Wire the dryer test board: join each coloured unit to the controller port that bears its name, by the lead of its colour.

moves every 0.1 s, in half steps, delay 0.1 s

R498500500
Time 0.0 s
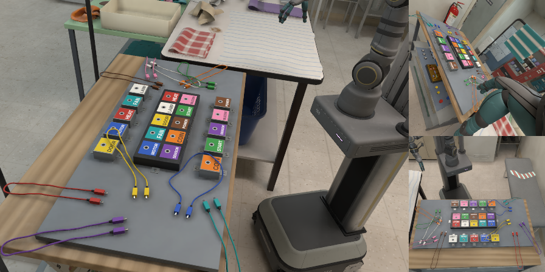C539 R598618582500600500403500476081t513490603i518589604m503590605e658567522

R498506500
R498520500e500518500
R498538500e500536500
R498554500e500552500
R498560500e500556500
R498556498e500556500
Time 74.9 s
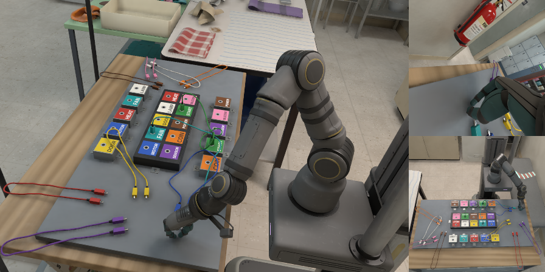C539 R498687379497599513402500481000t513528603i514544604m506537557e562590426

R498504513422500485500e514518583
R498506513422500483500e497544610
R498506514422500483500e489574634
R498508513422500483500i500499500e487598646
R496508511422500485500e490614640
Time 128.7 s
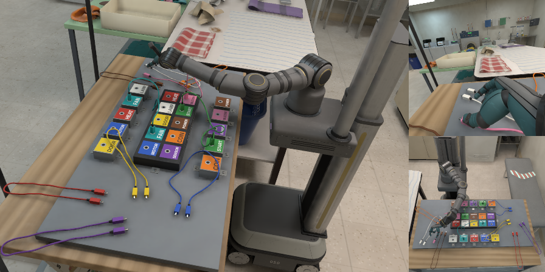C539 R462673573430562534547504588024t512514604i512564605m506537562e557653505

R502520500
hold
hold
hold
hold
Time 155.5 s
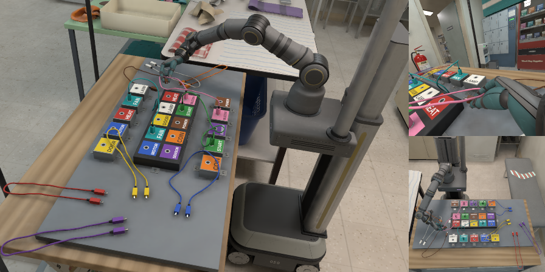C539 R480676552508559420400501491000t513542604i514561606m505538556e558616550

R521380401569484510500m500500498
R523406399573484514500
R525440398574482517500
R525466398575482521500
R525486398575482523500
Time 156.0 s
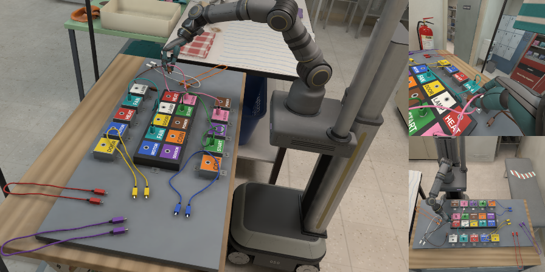C539 R485654534509589456402500481000t513543604i514562605m505538554e574594530

R524494396574482526500
R525498398574482530500e580474445
R525500398571480532500
R524500402569480533500
R524502402565480533500
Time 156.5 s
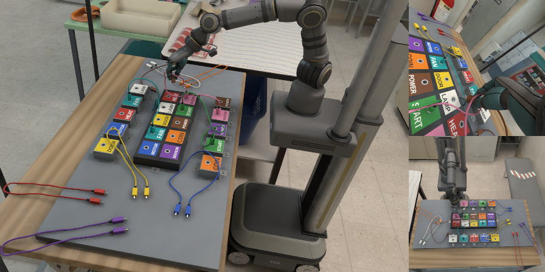C539 R489653516493600507405496468000t513542604i514562605m505538554e591586519

R524502402565480537500
R526506402564478540500
R527526402562478542500
R527550410558480541500
R519576436542486529500
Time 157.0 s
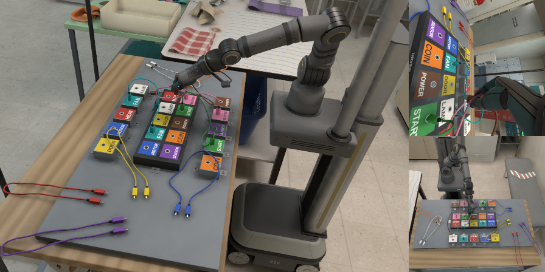C539 R493655498466582545413491452000t512542604i514561605m505538554e605592498

R510592466
R504588489
R500574500
R500546502500500500500
hold
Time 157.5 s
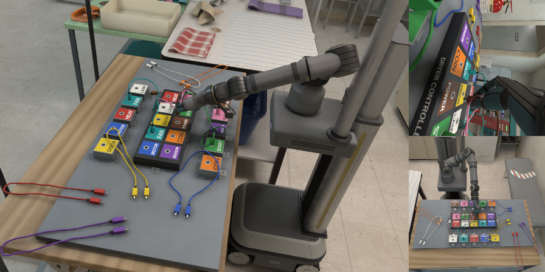C539 R495669490453568557417489445000t512542604i514561605m505538554e610608481

hold
hold
hold
hold
R502504500493500505500
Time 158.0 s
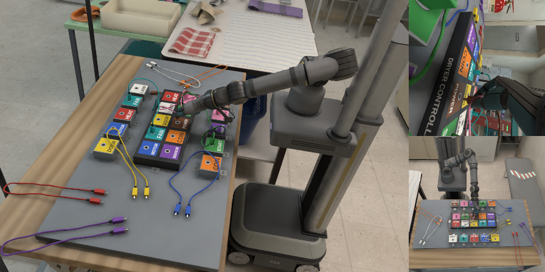C539 R495672490453568557417489445000t511542604i514561605m505538554e610610480

R504508499486500511500
R504510499
R502510500491500506500
hold
hold
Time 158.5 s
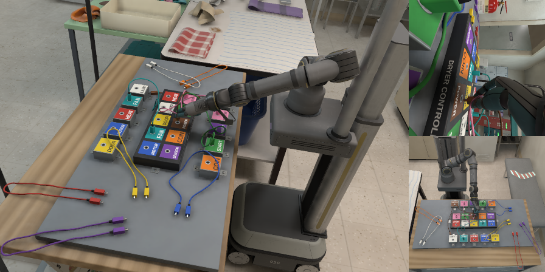C539 R496674490450569552418481446000t510542604i514561605m505538554e611611479

hold
hold
R500502502493500505500
R500502502487500508500
R502504502487500508500
R500504500491500506500
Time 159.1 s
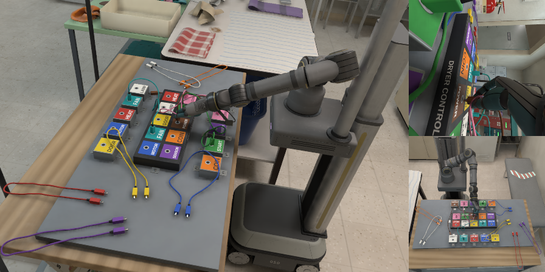C539 R496674490448569550418478446000t510542604i515561605m505538554e611611479

R500506500
R500508500
R500510500
R500510500
hold
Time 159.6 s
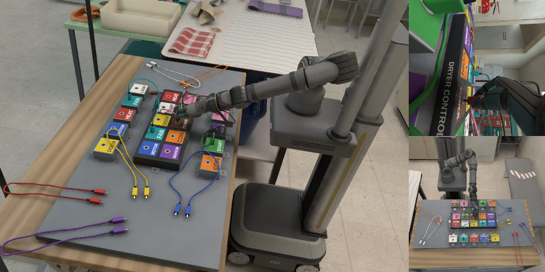C539 R496675490446570548419474447000t509542603i515561605m505538554e611612479

hold
hold
R500498502
R500490502
R498484502
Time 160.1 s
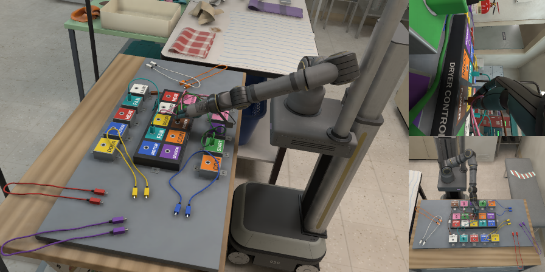C539 R496676489446570547419473447000t508543603i514561605m505539553e611612478

R498480502
R498488500
R500498500
hold
hold
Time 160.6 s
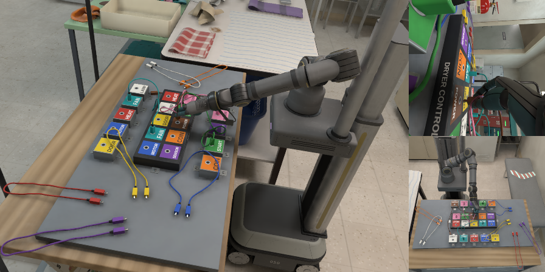C539 R496673490447570548419474447000t509542603i515561605m505539553e611611480

hold
hold
R500502502493500505500
R501504504489500508500
R501506504489500508500
R500506502
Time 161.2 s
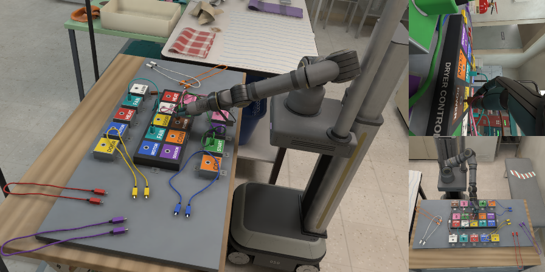C539 R496674490445570546420471448000t509542603i515561605m505539553e611611479

hold
hold
hold
R498500500498500502500
Re496496503
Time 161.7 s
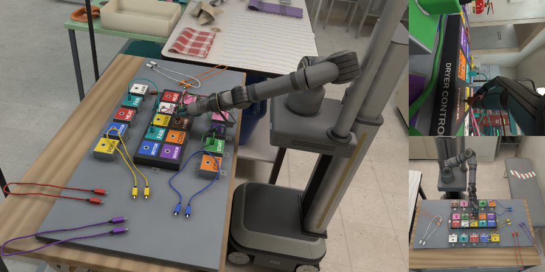C539 R496675490444570544420468449000t509542603i515561605m505539553e611612479

hold
R500502500
R500504500
R500508500498500500500
R498510502
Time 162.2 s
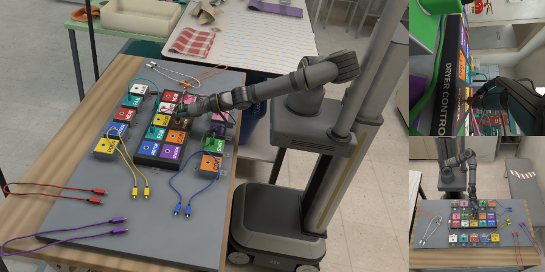C539 R496675490443570544421467449000t509542603i515561605m505539553e611611479

R498510502
hold
hold
R500506500
hold
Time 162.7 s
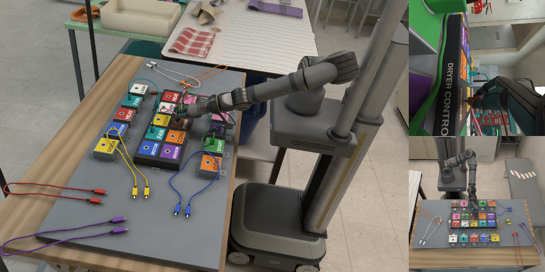C539 R496676490443570543421466449000t508543603i515561605m505539553e611612479

hold
hold
R500506502t509529484i502472489
R500508502502498500500t509530483i502471489
R503512504502490498500
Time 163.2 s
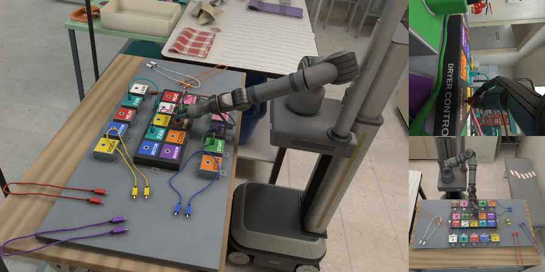C539 R496676489442570543421466449000t508544603i519560605m505539553e611612479

R503512508502482500500
R504510510500474498500
R502510510500472498500
R501506508500478498500
R499502506502488498500
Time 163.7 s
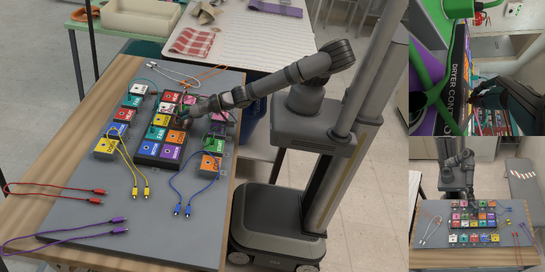C539 R496677489437569534429465439000t506546602i522557605m505540553e606606483

R499500506
hold
hold
hold
Rt510520490i494481493m501498500
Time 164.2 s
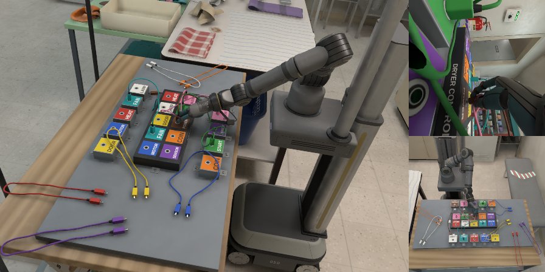C539 R496677489436569532431466436000t506546602i522557605m505540553e604603486

R501502504502500498500t509516493i493485495
R499502506505500493500t509513495i494488497
R497500505510500488500t508512496i496489497
R495500505514500485500t508512496i498490497
R495500505515500483500t508512496i499491498
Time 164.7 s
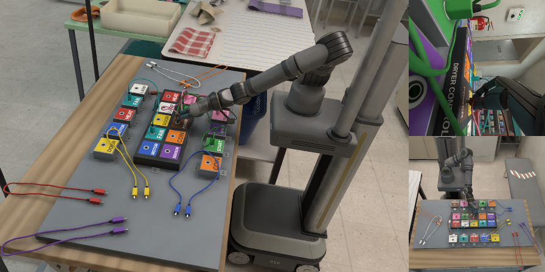C539 R496677490438571534430470435000t507541604i515560605m505539553e604602487

R495502505515500483500t507511496i500492498
R495500505515500483500i500493498
R495502505512500488500t506510497
R497502505i500492499
Rt505509497i500492499
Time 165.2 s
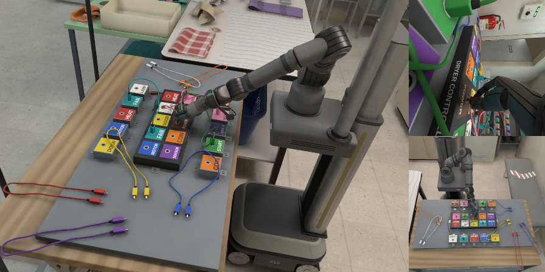C539 R496677490445573541428484433000t509541604i514561605m505538553e603599490

Rt504510497i500493499
hold
hold
hold
hold
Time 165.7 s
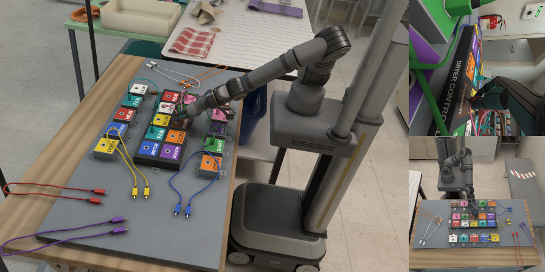C539 R496677490446573541428484433000t510540604i513561605m505539553e602599490

hold
hold
R498502502503500495500
R498502500507500493500t504513495i501490498
R498502500510500490500i501489498
R498502500510502488500t504513495
